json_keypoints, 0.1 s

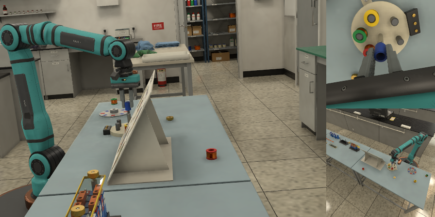R 455 -257 114, 0 0 -100, -96 27 0, 22. Base. Camera 421 -1960 488, 10 97 -23, 99 -12 -8
{"arm": {"points": [455.2, -256.8, 233.8, 475.3, -262.3, 113.7, 434.5, -250.9, 113.9]}, "base": [0.0, 0.0, 0.000]}

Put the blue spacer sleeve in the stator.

{"arm": {"points": [455.3, -256.4, 215.6, 464.8, -259.0, 95.6, 445.5, -253.6, 95.7]}}
